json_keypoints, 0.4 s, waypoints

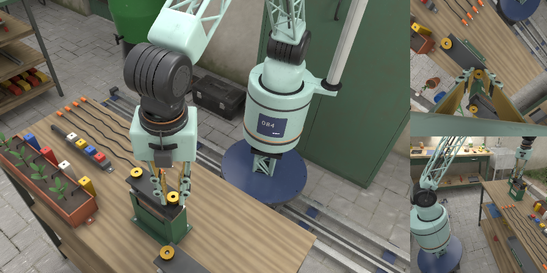R 838 -171 1057, 0 0 -100, -28 96 0, 28. Base. Camera 1239 35 1695, -67 -21 -71, -30 95 0
{"arm": {"points": [838.1, -171.0, 1177.5, 844.9, -194.3, 1057.5, 831.5, -147.9, 1057.4]}, "base": [0.0, 0.0, 0.000]}

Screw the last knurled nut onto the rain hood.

{"arm": {"points": [838.1, -171.0, 1175.6, 831.7, -187.7, 1055.6, 844.5, -154.4, 1055.5]}, "base": [-0.1, -0.2, 0.000]}
